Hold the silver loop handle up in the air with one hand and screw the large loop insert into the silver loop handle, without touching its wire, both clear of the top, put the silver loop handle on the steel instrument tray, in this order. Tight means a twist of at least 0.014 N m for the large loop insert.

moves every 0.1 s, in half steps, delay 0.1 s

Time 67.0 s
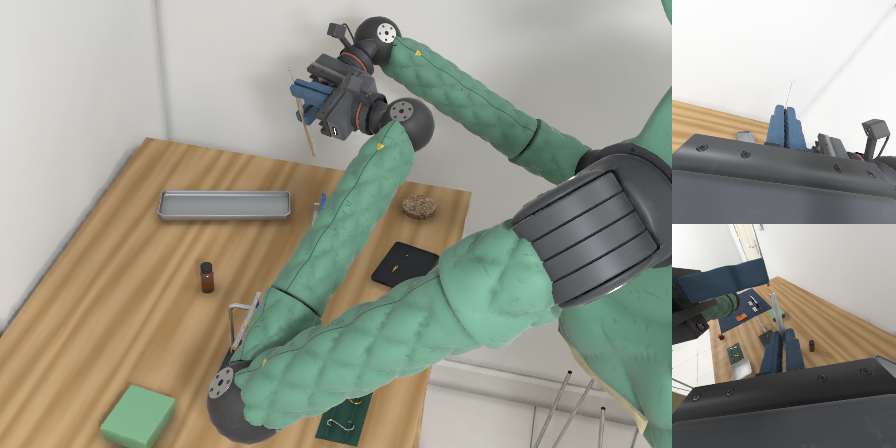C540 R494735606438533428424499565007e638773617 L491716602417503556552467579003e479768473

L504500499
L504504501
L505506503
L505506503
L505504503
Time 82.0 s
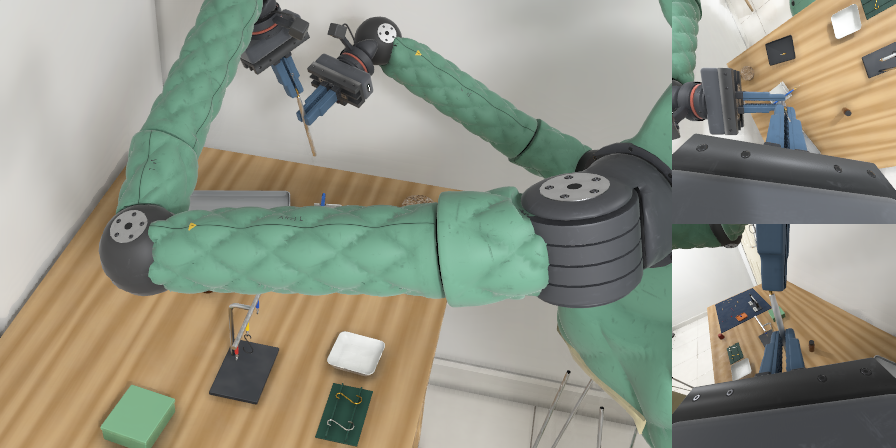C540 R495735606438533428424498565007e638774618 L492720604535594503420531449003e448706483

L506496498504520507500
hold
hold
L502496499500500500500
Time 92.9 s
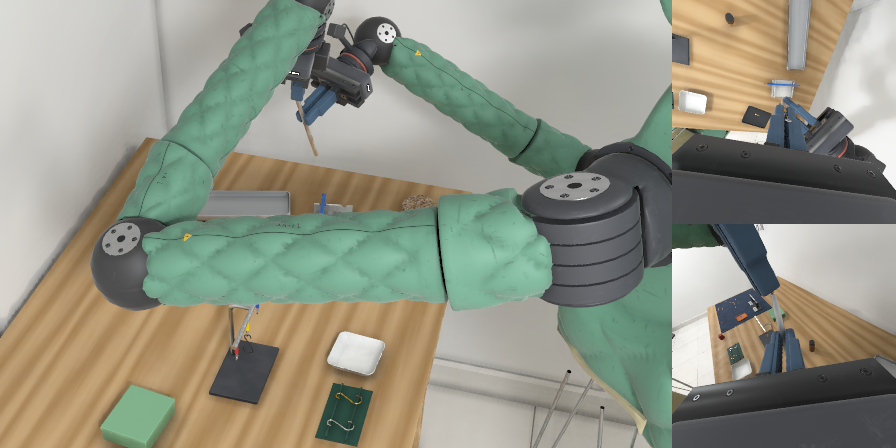C540 R494735606438533428424499565007e638773618 L493720602495594533528469591003e447706476

L501498498522600527500e494500448
L502498499522600527500e493484450
L499498498519598526500
L499496498519596526500
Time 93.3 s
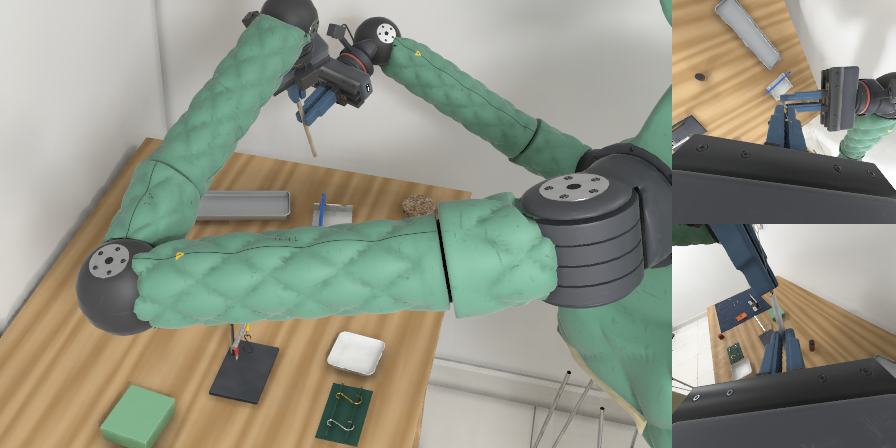C540 R494735606438533429424499565007e638773618 L492721602507588548586470542003e445704463

L501498498519592526500
L500498500519592526500e499504490
R505496503 L500498500519594526500
L500496500519592526500
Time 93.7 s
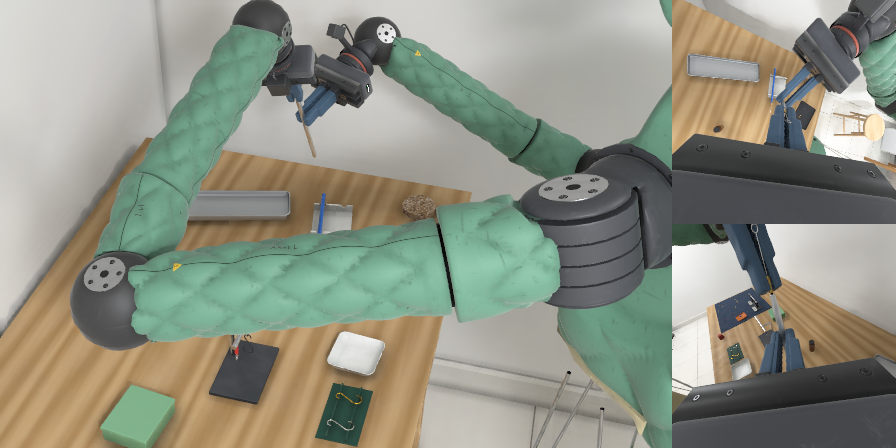C540 R494735606438533429424499565007e638773618 L492721602525583549596486476003e445704457

L500496500519594526500
L501496502519592526500
L502496501519594526500
L502496501519596526500e502490553
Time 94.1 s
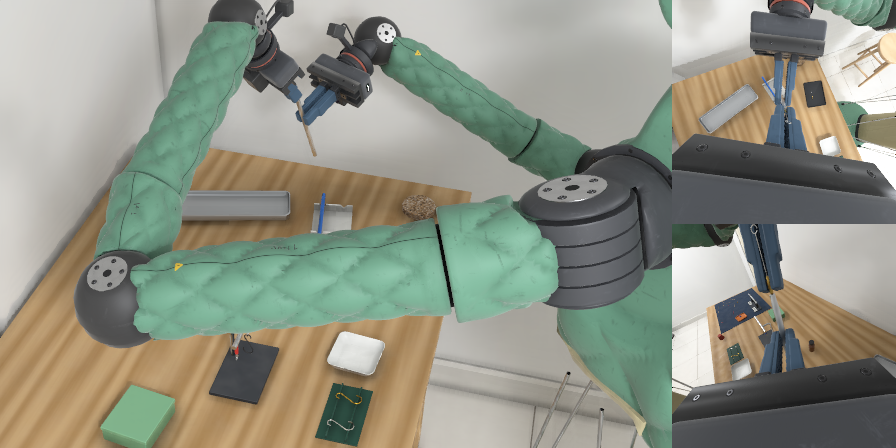C540 R494735606438533429424499565007e638774618 L491721602539583541567506426003e445705460

L503496503522602527500
R504496499 L503496503523606531500e505492565
L503496503523608531500
L505494503522606529500e509492570
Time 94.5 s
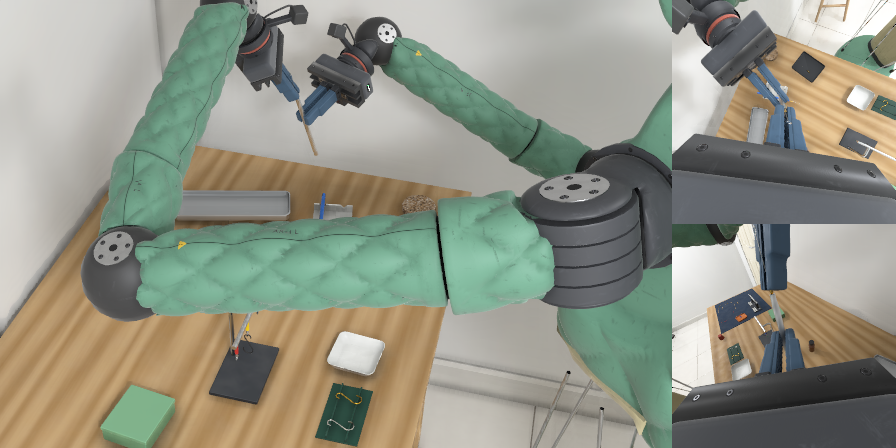C540 R494735606438532428424499565007e638774618 L491721603545587520489528405003e446704469

L507496504524606529500
L507496502522600527500
L507494502519584524500e507488550
L505494503515564519500
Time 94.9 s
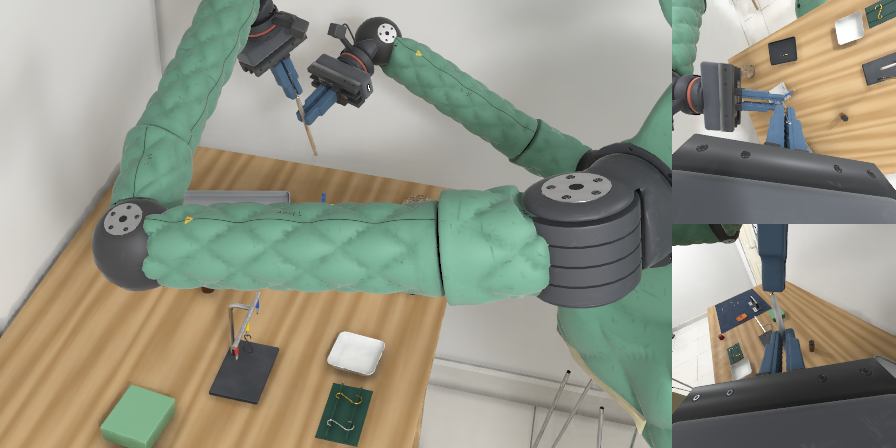C540 R495735606438532428424499565007e638774618 L492721604536593503424532443003e447702481

L504496501509534510500
L504496499503512503511
hold
hold
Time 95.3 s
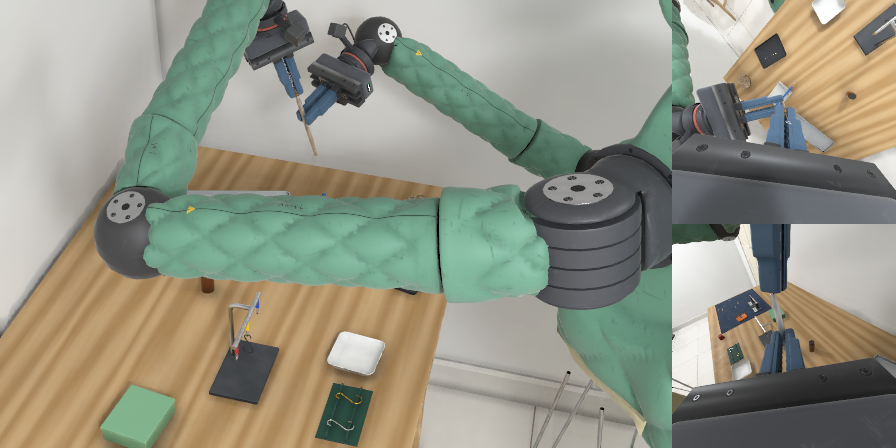C540 R495735606438532428424499565007e638774618 L492720604531595501412529463003e447700484

hold
hold
hold
L502496499494474493500
L501496498488446487500
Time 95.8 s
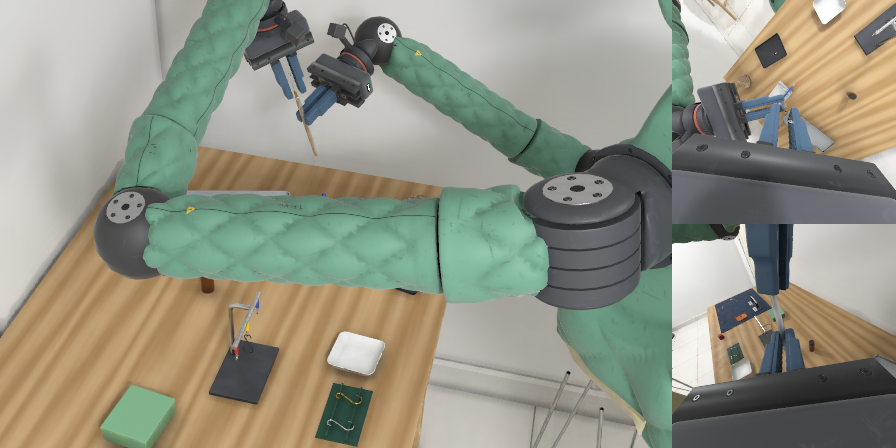C540 R495735606438533428424499565007e638774618 L492720604531595501412529463014e447700484

L501498496484420479500
L501498496481404474500e497516466
L501498496478396471500
L501498498478394471500
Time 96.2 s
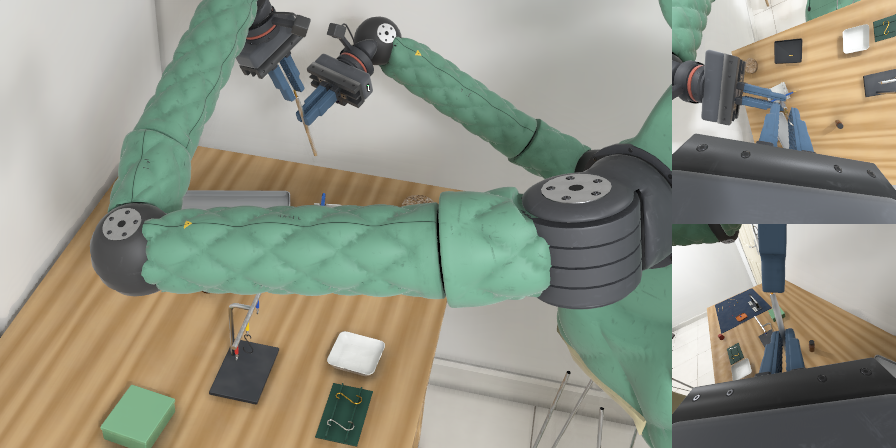C540 R494735606438533428424499565007e638774618 L491721603541591510447532422014e446702478

L505500496478392471500e498514453
L505498496478394471500
L503496497478396473500e496500455
L505498496478402473500
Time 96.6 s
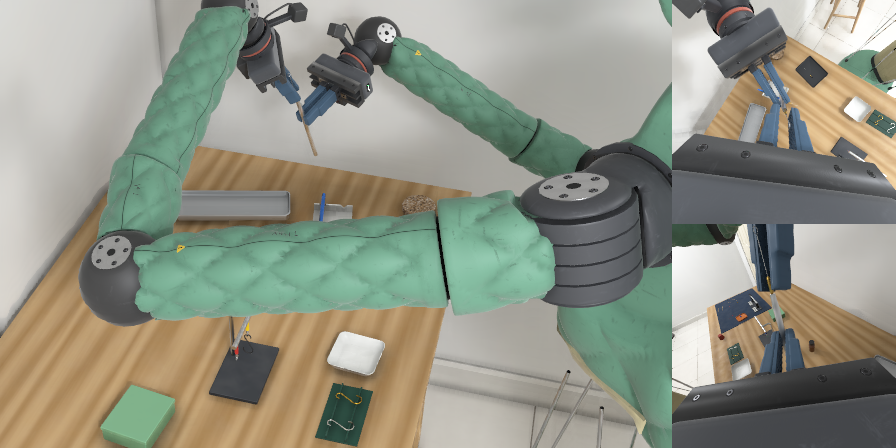C540 R494735606438533428424499565007e638773618 L491721603544585529523521405014e445704466

L505496496481406474500
L506498498481408474500e498492484
L506496498481408474500
L506494498481410476500
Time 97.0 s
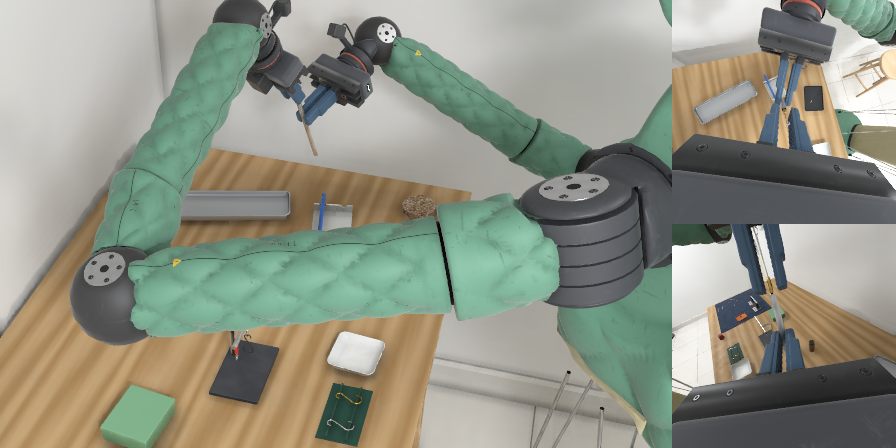C540 R494735606438533428424499565007e638773618 L492721602534583545581499441014e444702458

R504496501 L506496498481410476500
L506496498481408474500
L506496500481408474500e505514532
L506496500479408475500
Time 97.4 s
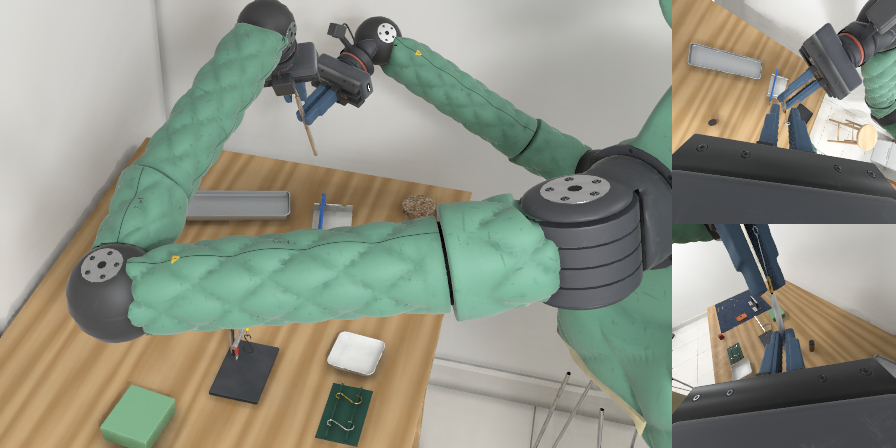C540 R495735606438533428424499565007e638774618 L492721602519584550598480495014e444700457

L509498502479404475500
L507496502479402475500
L507496502478400473500
L504494501478396473500e508500566
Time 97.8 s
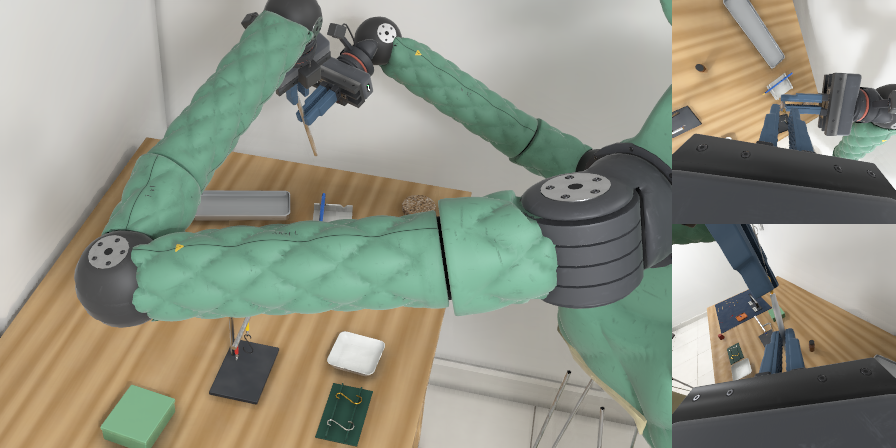C540 R495735606438533428424499565007e638773618 L493721602501590543568467566014e445702466

L504496501476394473500
L505494503479402475500
L505496503482418478500
L502496501488446487496e507504533
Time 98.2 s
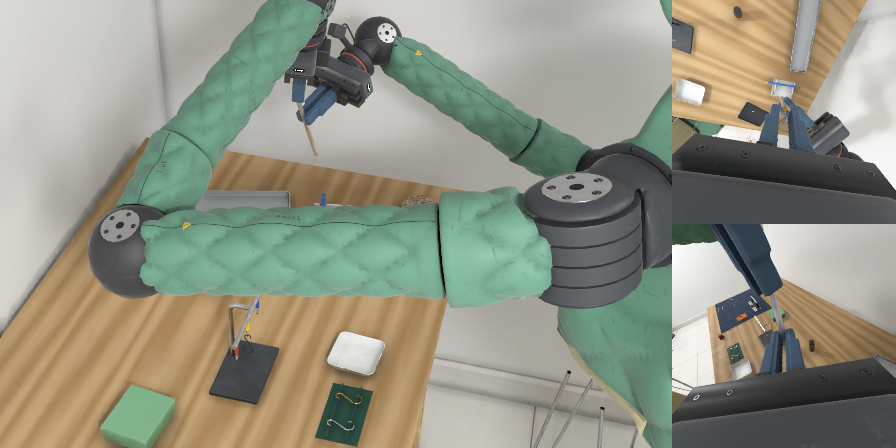C540 R495735606438533428424499565007e638773618 L493720603494596526499474597014e447702479

L502496499494472493500
R503496497 L503496497499492498496
L503496497500500500497
L504496499
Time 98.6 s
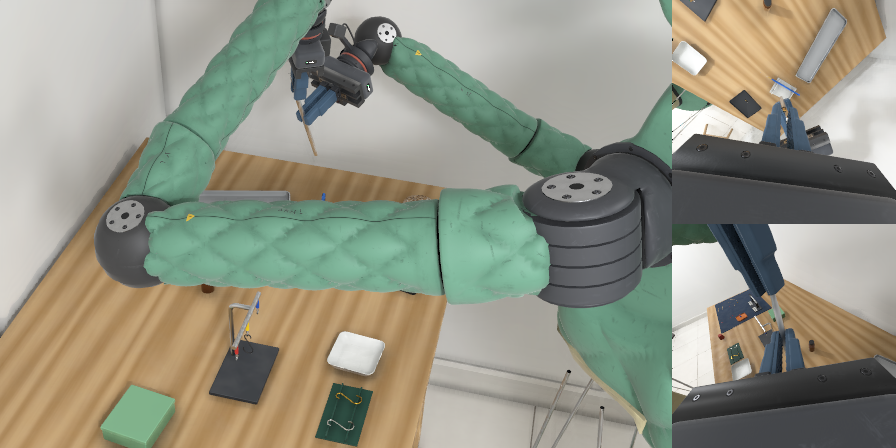C540 R495735606438533428424499565007e638773618 L493720603495598519473480594010e447702482

L504496501500500500497
hold
hold
L504498499504514505500
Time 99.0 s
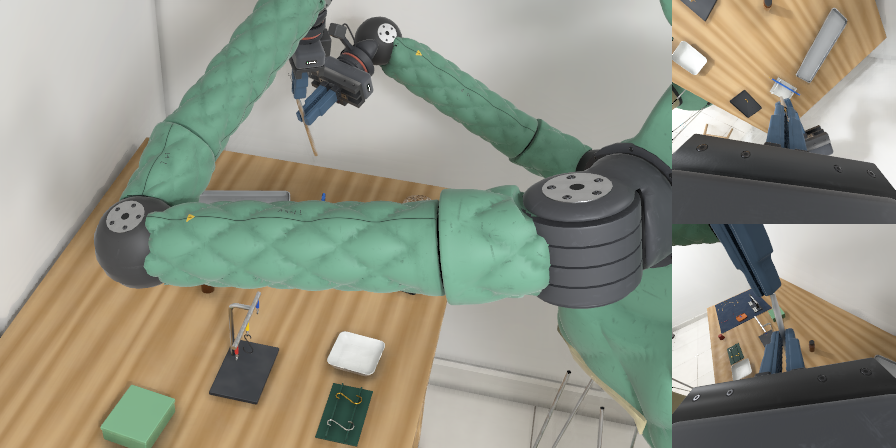C540 R495735606438533428424499565007e638773618 L493720603495598519473481594003e447702482

L504498499509540512500
L503496497515568517505
L503496497519588524500e493500458
L503498495522598527500
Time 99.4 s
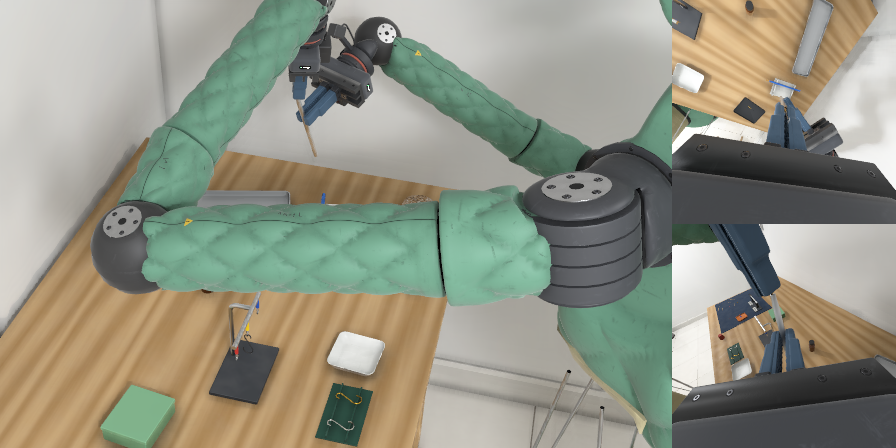C540 R494735606438533428424499565007e638773618 L493720603494596526501474597003e447702478

L501498498522602527500
L501500498520602528500e495504450
L499500498520600528500e493488450
L499498498521594525500
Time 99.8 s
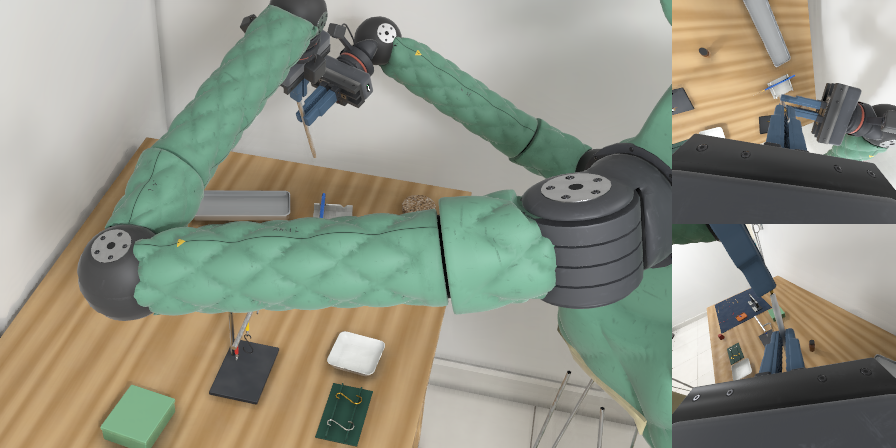C540 R494735606438533429424499565007e638773618 L493720602500591541561467572003e445702466

L499498498521592525500e499498467
L500498500519590526500
L500498500517588524500
L500500500517586524500
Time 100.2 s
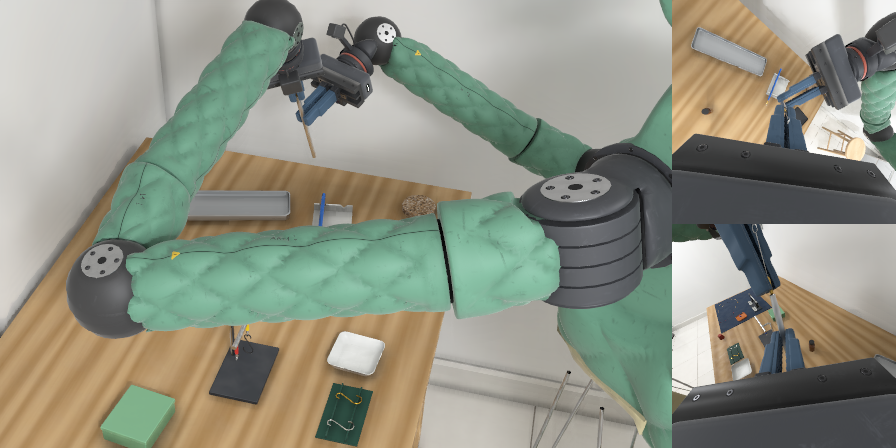C540 R494735606438533429424499565007e638773618 L492721602517585550598478503003e444700458

R505496503 L500498500519590526500
L501498502519590524500
L501498502519594526500e503510532
R504496501 L501496502519592526500
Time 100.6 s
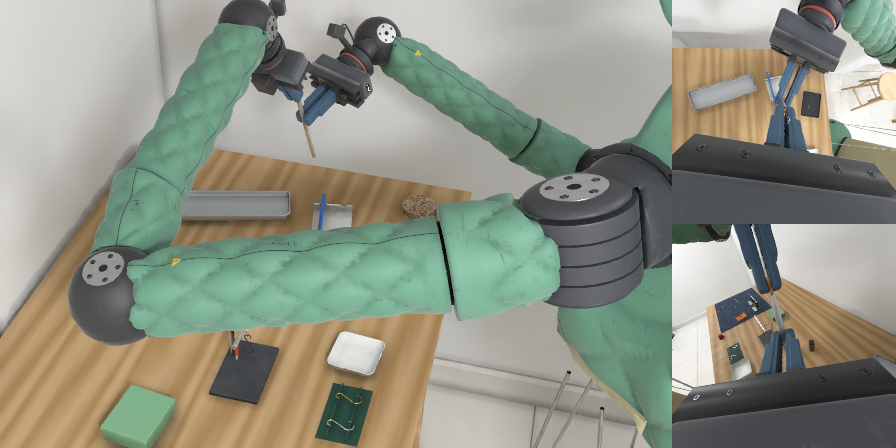C540 R494735606438533429424499565007e638773618 L492721602534583545581498441003e445702458

L502496501522594527500
L502496501522598527500
L503496503522606529500e507506564
L503496503522606529500
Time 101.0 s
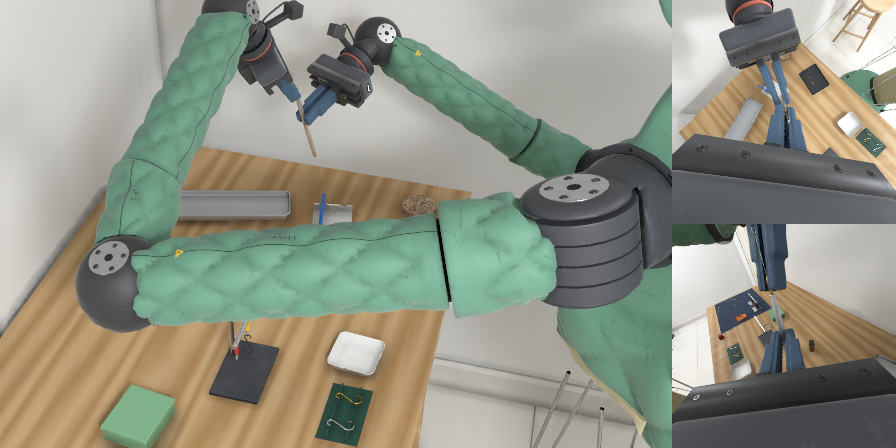C540 R494735606438533429424499565007e638773618 L491721603545584529524520405003e445703466

L505496503522606529500e508494568
L507496502525606531500
L507494502522604529500e508486560
L507494502519592526500e505474550
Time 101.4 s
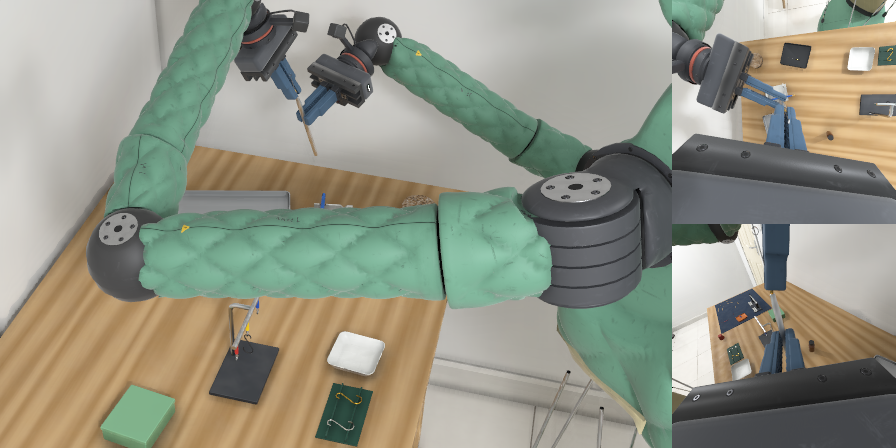C540 R495735606438532428424499565007e638774618 L491721603541590510448532421003e446702477

L504494501516572521500
L504496501509542512500
L504498499503518503511
hold
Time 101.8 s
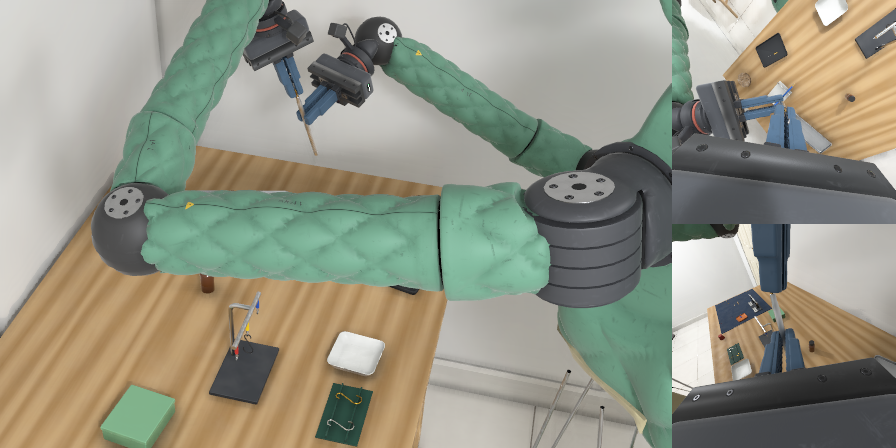C540 R495735606438532428424499565007e638773618 L492720604531595501412529462003e447698483

hold
L504496501
R504496499
hold
hold
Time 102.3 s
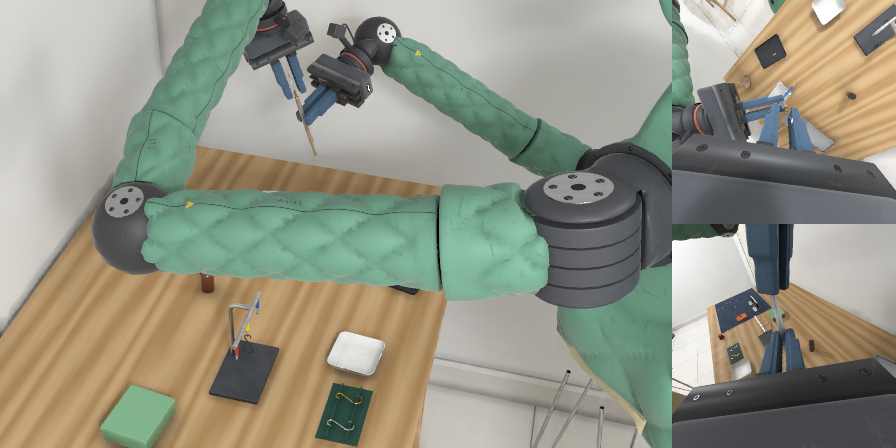C540 R495735606438533428424499565007e638773618 L492720604531595500412529463014e447698484

hold
L501498498496474495500e499502498
L501498498490444486500
L499498496484418478500
L501496498478404473500
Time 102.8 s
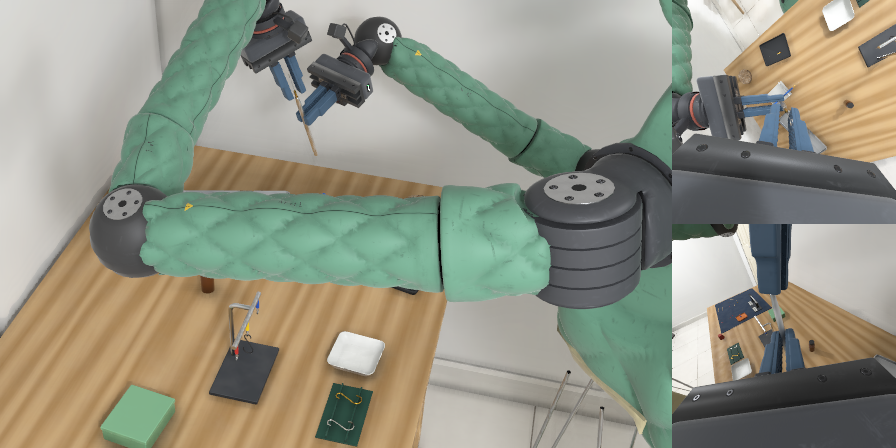C540 R495735606438533428424499565007e638774618 L492721604535594504422531446014e446698481

L501498496478396473500e496512462
L503498497478390471500
L505498495478394471500
L505498495478396471500e496502455
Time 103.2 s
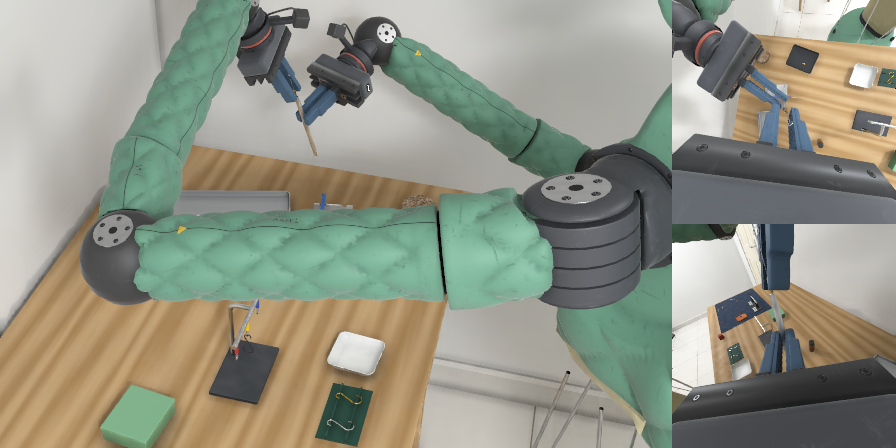C540 R494735606438533428424499565007e638774618 L491721603545587520485529405014e445700471

L503496497478398473500
L503496497478398473500
L505498496481404474500
L506498498481406474500
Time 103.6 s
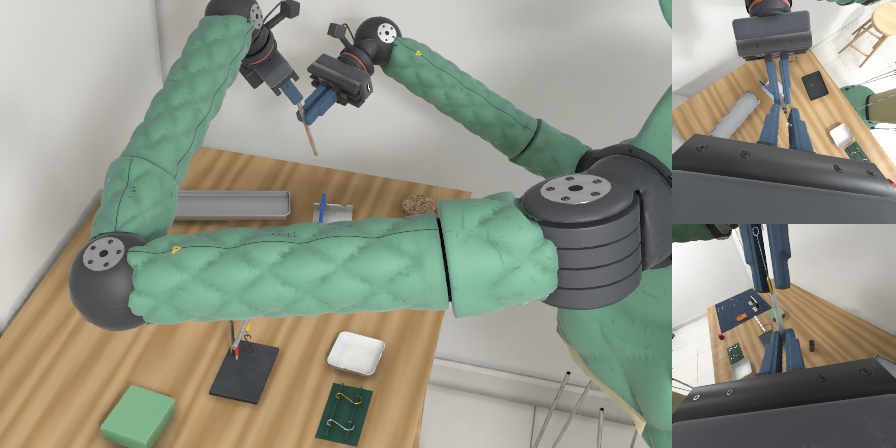C540 R495735606438533428424499565007e638774618 L491721602540583538557510419014e444699460

L508498498481412474500e500494492
L506496498481412476500e498486501
L506494498481410476500
L508496500479408477500
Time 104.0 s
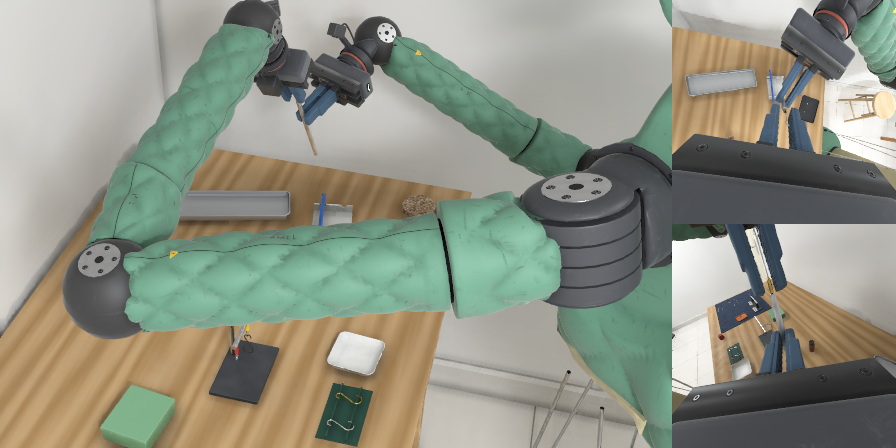C540 R494735606438533428424499565007e638773618 L492721602526583549595487471014e444697456

L506496500481410476500e503510532
L506496500481410476500
L506496500481406474500
L507496502478400473500
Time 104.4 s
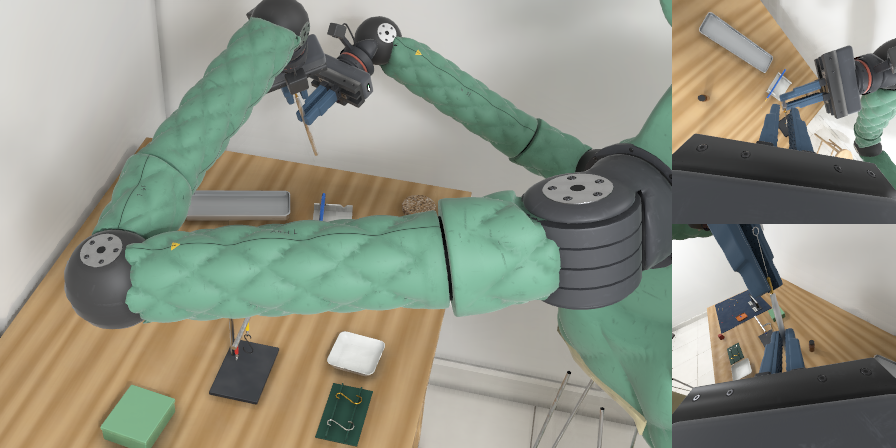C540 R495735606438533428424499565007e638773618 L492721602509587548589471536014e444697460

L507496502478398473500
L505496503478396473500
L504496501478394471500e510502568
L504496501478400473500
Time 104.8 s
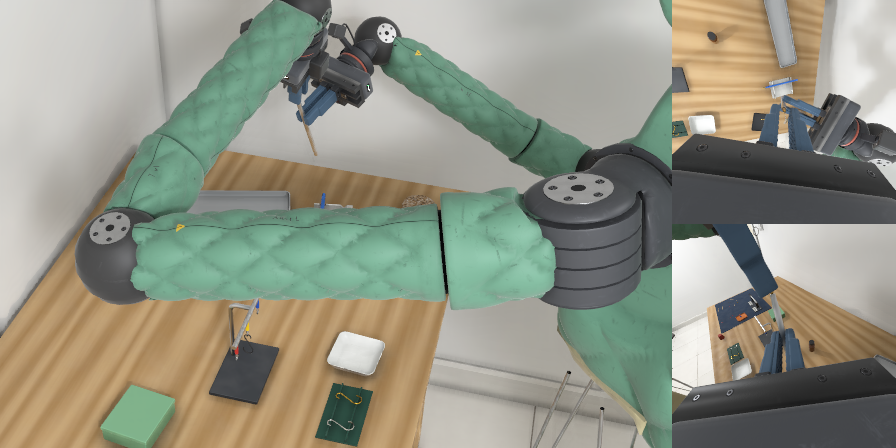C540 R494735606438533428424499565007e638773618 L493721603496593535535468588014e445697472

L504494501482414478500
L502496501486438485496
L502496499494468491500
L504496499497490497496
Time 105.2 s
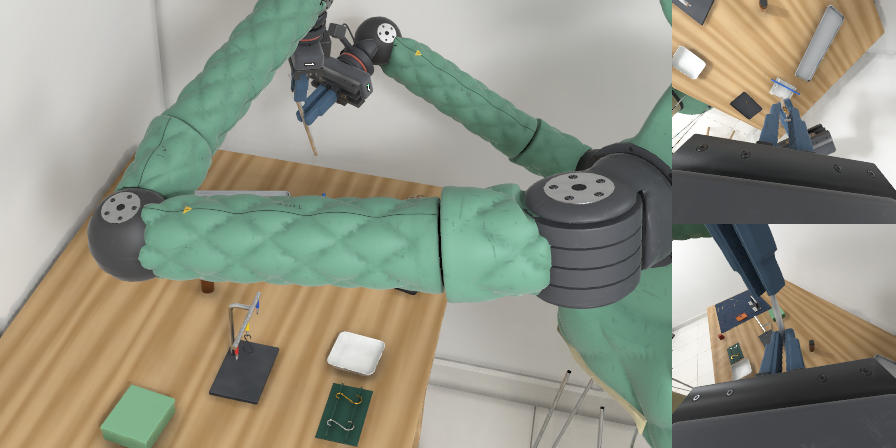C540 R495735606438533428424499565007e638773618 L493720603495598519473480594014e446698481

L504496499500500500497
hold
L504498501500500500497
hold
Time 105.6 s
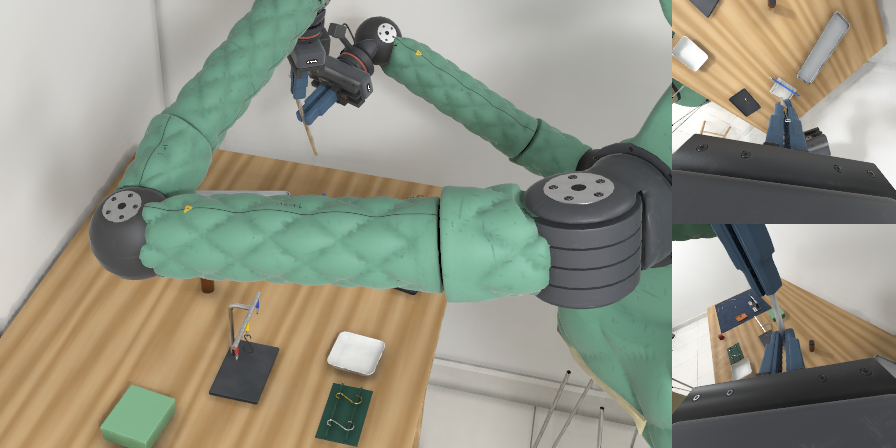C540 R495735606438533429424499565007e638773618 L493720603495598518469482593004e446698482

hold
L504498499503510503505
L504498499509534510500
L505498496513562517500e496500478
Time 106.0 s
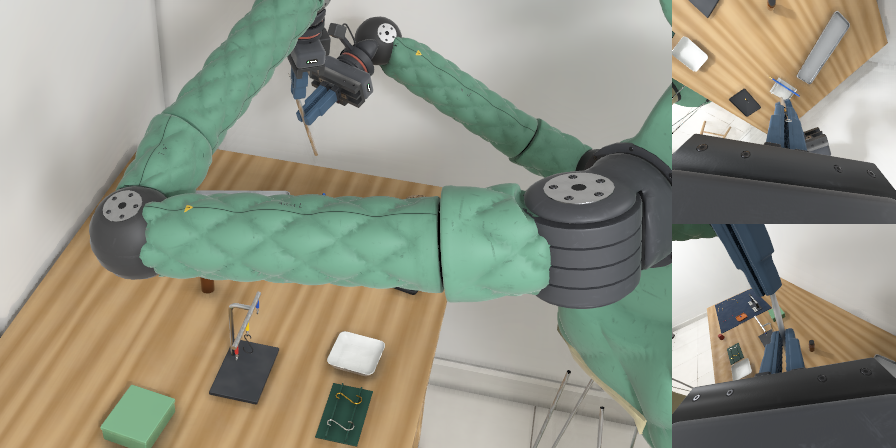C540 R495735606438533428424499565007e638773618 L493720603495598518471481594003e446698481

L505498496518586522500
L503498495521600525500e493500450
L501498496522602527500
L501498498520600528500e495504452
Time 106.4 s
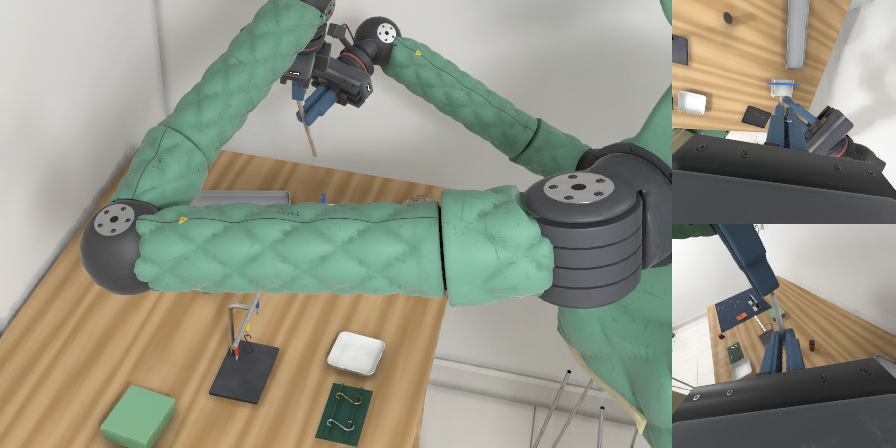C540 R495735606439533428424499565007e638773618 L493721603495594534529469591003e445697472

L501500498520598528500e496494454
L501500498520598528500
L501498498519594526500e499502465
L499498498519590524500
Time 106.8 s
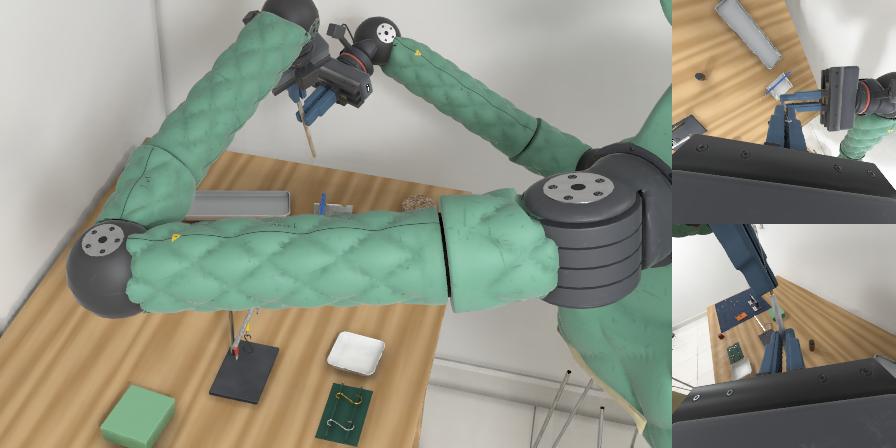C540 R494735606439533429424499565007e638773618 L493721602507588547585470543003e444696461

L500498500519590524500
L500500500519590524500e501510496
L500498500519590524500
L501498502519590526500
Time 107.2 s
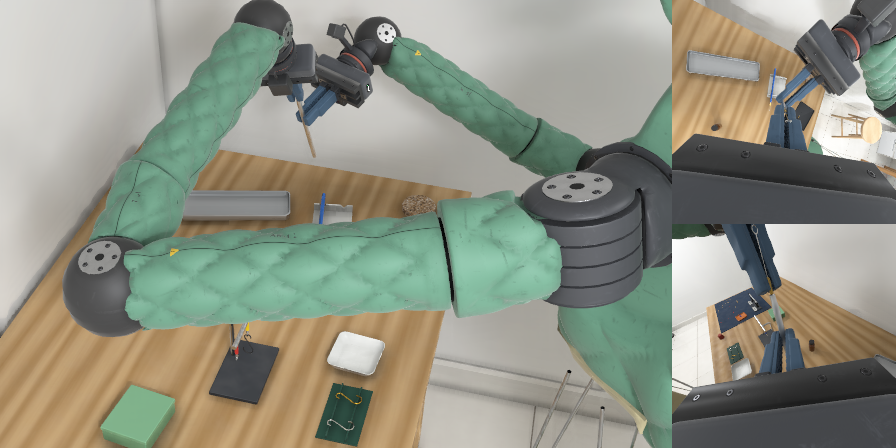C540 R494735606438533429424499565007e638773618 L492721602524583549596484479003e444697456

L501498502519588526500
L501498502519592526500
L501498502519594526500e504512545
L502498501520598528500
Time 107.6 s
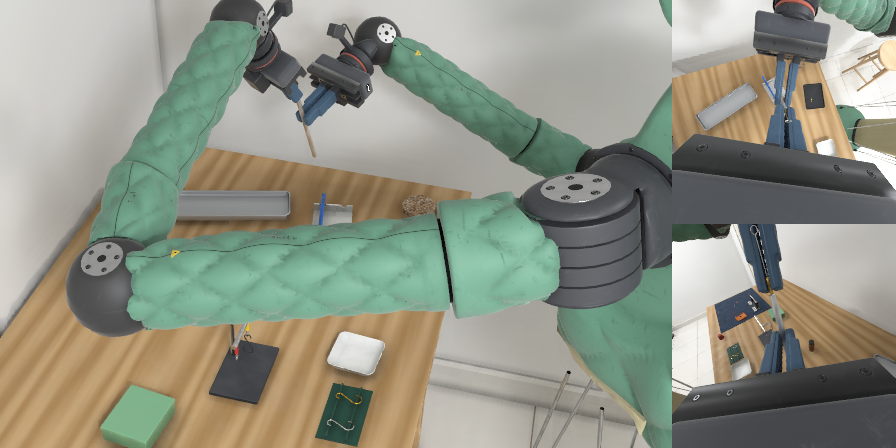C540 R494735606438533429424499565007e638773618 L492721602540583540564507423003e444700459

L503496503523604531500
L503496503525606531500e508506568
L503496503525606531500
L505496503523608531500e509492570
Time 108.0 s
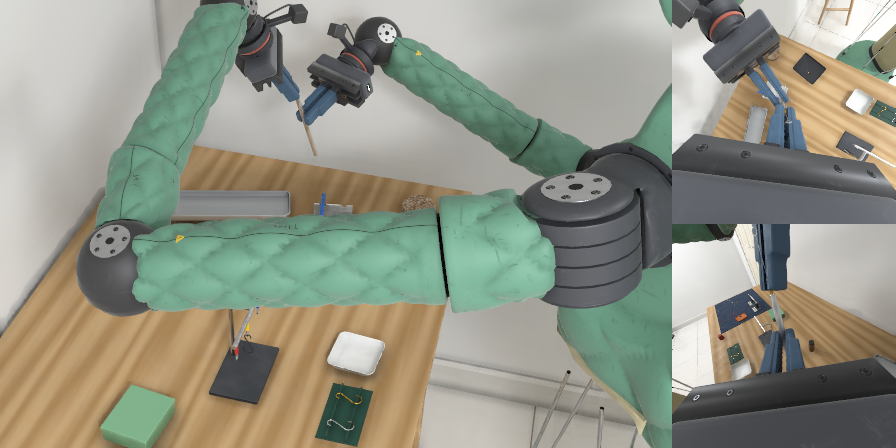C540 R494735606438533429424499565007e639773618 L491721603546586521494527404003e445700469

L507496504522606529500
L507494504522598527500e507480556
L507494502518580522500e505476542
L504496499512556515500
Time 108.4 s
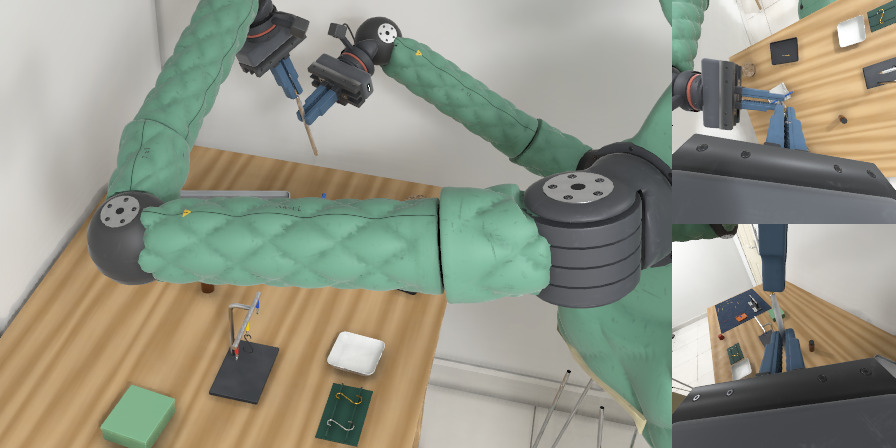C540 R495735606438532428424499565007e639773618 L492721604539592506432532434003e446697480

L504496499506526507500
L504498499503506503511
hold
hold
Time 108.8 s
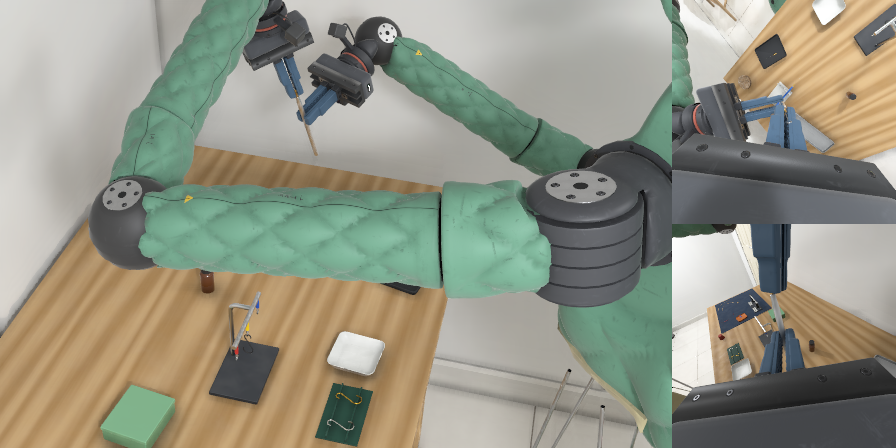C540 R495735606438533428424499565007e639773618 L492720604531595501412529463003e446695483

L504496501
hold
hold
hold
L502498499494474493500
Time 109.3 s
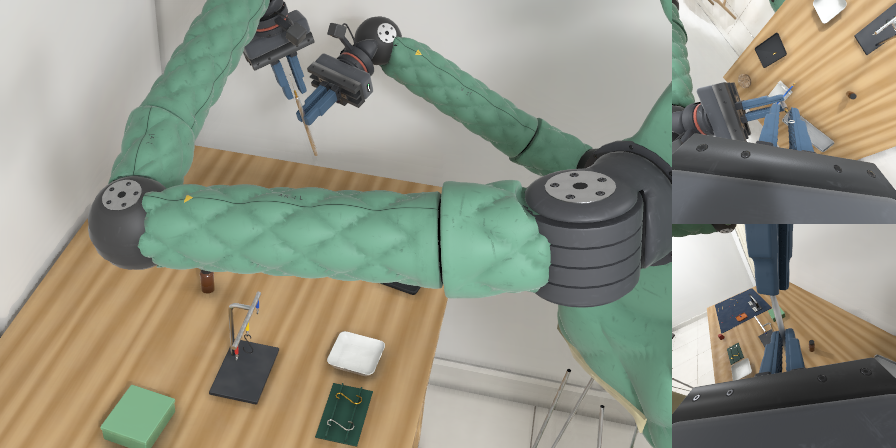C540 R495735606438533428424499565007e638773618 L492720604531595501412529463014e446695483

L502498499488446485500e500512492
L501498498482418478500
L501496496479402475500e495512466
L500498494478394471500
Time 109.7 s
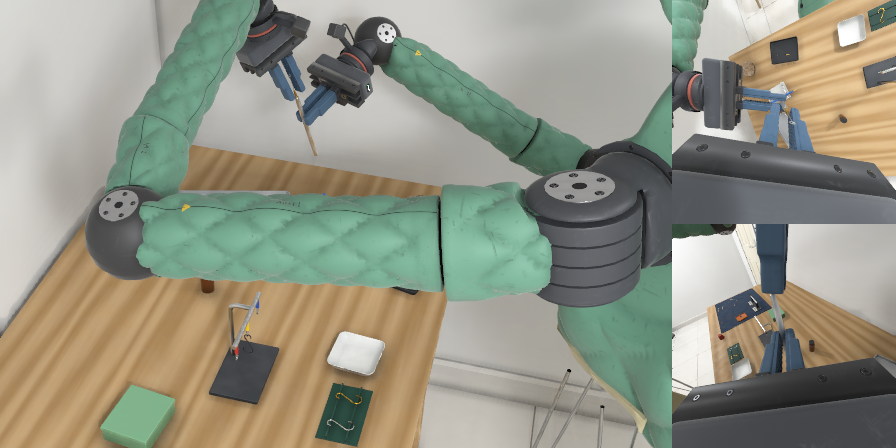C540 R494735606438533428424499565007e638773618 L492721604538592506432532434014e446696479

L501498496478394471500
L503498497478392471500e495508452
L503496497478392471500
L505496496478396473500
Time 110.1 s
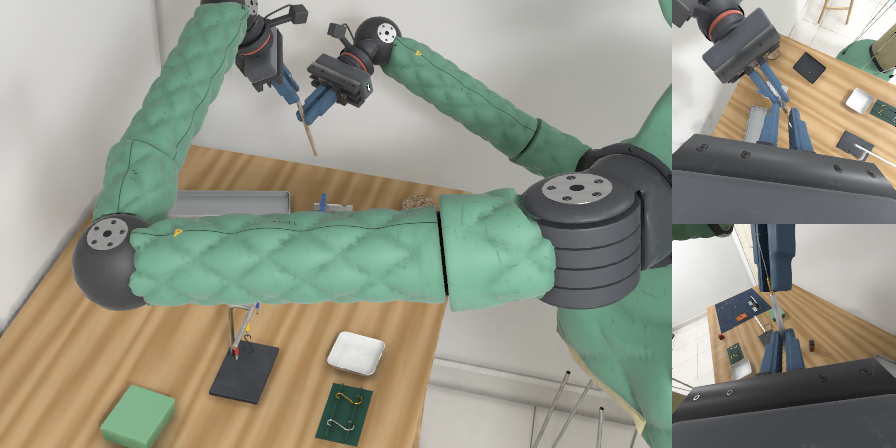C540 R494735606438533428424499565007e638773618 L491721603545585527515523404014e444698468

L505498496478402473500e497494468
L505498496481404474500
L506496498481410476500
L506498498481410476500
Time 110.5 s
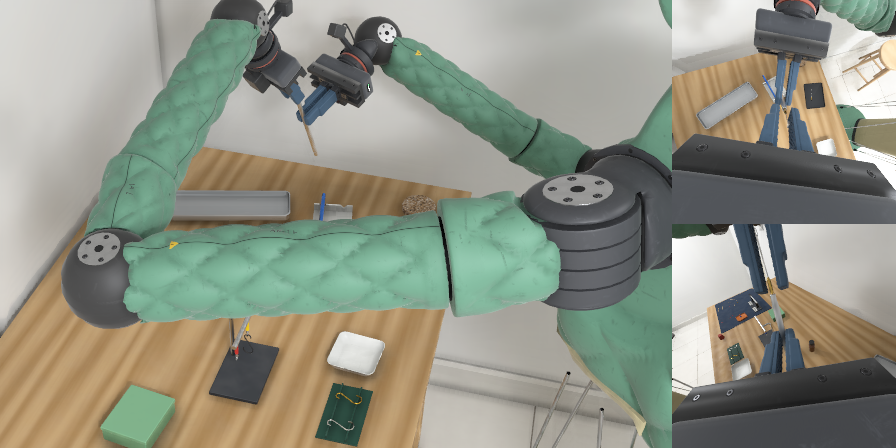C540 R495735606438533428424499565007e638774618 L491721602535583544576501436014e443695458

L506496498481410476500
L506496498481410476500e498488509
L508496500481410476500
L508496500481412476500
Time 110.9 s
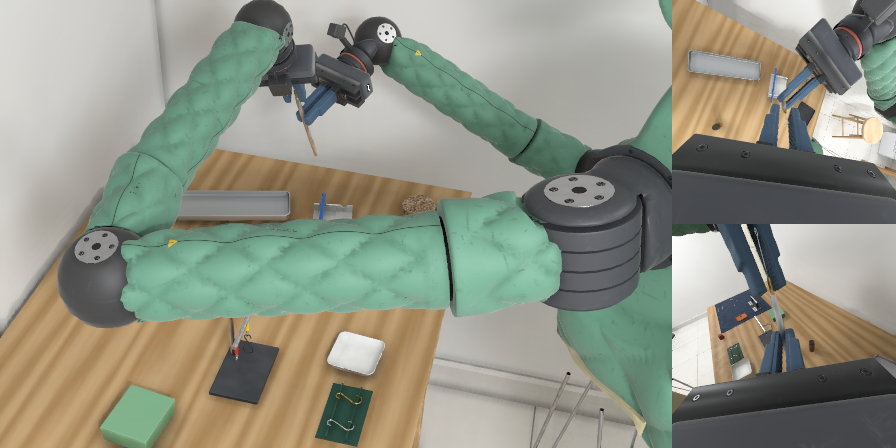C540 R494735606438533428424499565007e638774618 L492721602519585550598481495014e443693456

L506496500481410474500e505516542
L506496500481406474500
L506496500479404475500
L507496502479400475500
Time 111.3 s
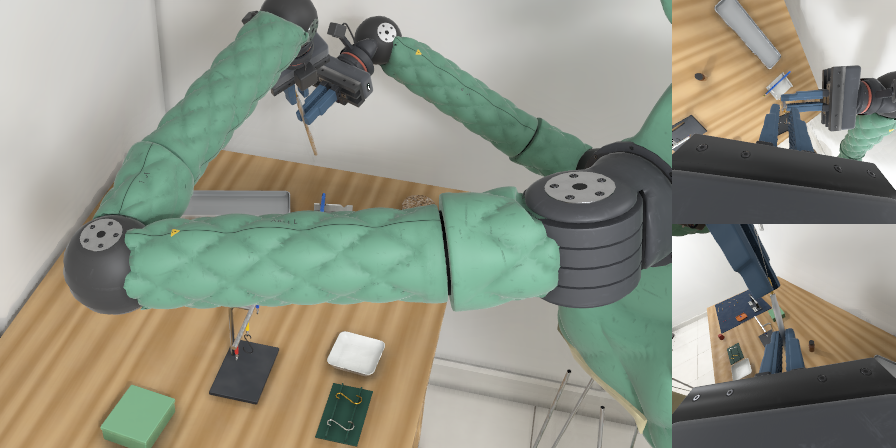C540 R494735606438533428424499565007e638773618 L493721602503589545575468558014e443693462

L505494503478398473500e505494565
L505496503478396473500
L502494501478398473500
L504496501481412476500
